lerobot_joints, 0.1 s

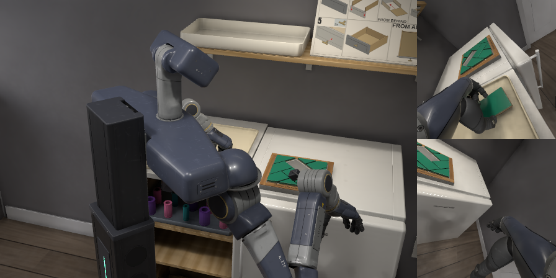R joints 78 53 -64 133 51 -101 30, 382 -270 947, 0 0 -100, 100 0 0, 96, tips 15 -12 123, 21 106 124, 4 106 125, -13 107 122, -28 104 102. L joints 95 78 -94 113 92 -56 -24, 394 302 879, 0 0 -100, -78 63 0, 29, tips 15 -16 124, 16 -76 125, 6 -44 69, -9 -40 61, -21 -40 56. Torso joints 517. Base. Camera -509 -1020 1808, 48 75 -46, 84 -54 1
{"right_j1.pos": 77.8, "right_j2.pos": 53.4, "right_j3.pos": -64.0, "right_j4.pos": 133.0, "right_j5.pos": 51.3, "right_j6.pos": -100.8, "right_j7.pos": 29.9, "right_grip.pos": 100, "right_thumb_x.pos": 14.9, "right_thumb_y.pos": -12.1, "right_thumb_z.pos": 123.1, "right_index_x.pos": 21.1, "right_index_y.pos": 105.7, "right_index_z.pos": 124.2, "right_middle_x.pos": 3.9, "right_middle_y.pos": 106.3, "right_middle_z.pos": 125.3, "right_ring_x.pos": -12.5, "right_ring_y.pos": 106.7, "right_ring_z.pos": 121.6, "right_little_x.pos": -28.2, "right_little_y.pos": 104.4, "right_little_z.pos": 102.2, "left_j1.pos": 94.7, "left_j2.pos": 78.0, "left_j3.pos": -94.2, "left_j4.pos": 113.5, "left_j5.pos": 91.5, "left_j6.pos": -56.3, "left_j7.pos": -23.8, "left_grip.pos": 30, "left_thumb_x.pos": 15.2, "left_thumb_y.pos": -16.4, "left_thumb_z.pos": 124.0, "left_index_x.pos": 15.5, "left_index_y.pos": -76.2, "left_index_z.pos": 125.1, "left_middle_x.pos": 6.3, "left_middle_y.pos": -43.8, "left_middle_z.pos": 69.4, "left_ring_x.pos": -9.5, "left_ring_y.pos": -40.4, "left_ring_z.pos": 61.5, "left_little_x.pos": -20.9, "left_little_y.pos": -39.5, "left_little_z.pos": 56.0, "t1.pos": 517.0, "forward.pos": 0.0, "left.pos": 0.0, "turn_left.pos": 0.0}

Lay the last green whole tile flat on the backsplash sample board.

{"right_j1.pos": 77.9, "right_j2.pos": 53.3, "right_j3.pos": -64.2, "right_j4.pos": 132.9, "right_j5.pos": 51.1, "right_j6.pos": -100.7, "right_j7.pos": 29.8, "right_grip.pos": 100, "right_thumb_x.pos": 14.9, "right_thumb_y.pos": -12.0, "right_thumb_z.pos": 123.1, "right_index_x.pos": 21.1, "right_index_y.pos": 105.6, "right_index_z.pos": 124.3, "right_middle_x.pos": 3.9, "right_middle_y.pos": 106.3, "right_middle_z.pos": 125.3, "right_ring_x.pos": -12.6, "right_ring_y.pos": 106.7, "right_ring_z.pos": 121.6, "right_little_x.pos": -28.2, "right_little_y.pos": 104.3, "right_little_z.pos": 102.2, "left_j1.pos": 92.3, "left_j2.pos": 81.2, "left_j3.pos": -92.0, "left_j4.pos": 115.0, "left_j5.pos": 89.9, "left_j6.pos": -55.7, "left_j7.pos": -14.9, "left_grip.pos": 14, "left_thumb_x.pos": 16.2, "left_thumb_y.pos": -31.8, "left_thumb_z.pos": 121.6, "left_index_x.pos": 17.1, "left_index_y.pos": -60.3, "left_index_z.pos": 122.1, "left_middle_x.pos": 6.3, "left_middle_y.pos": -43.8, "left_middle_z.pos": 67.0, "left_ring_x.pos": -10.5, "left_ring_y.pos": -40.4, "left_ring_z.pos": 59.1, "left_little_x.pos": -20.7, "left_little_y.pos": -39.5, "left_little_z.pos": 54.8, "t1.pos": 517.6, "forward.pos": -0.1, "left.pos": 0.0, "turn_left.pos": 0.0}
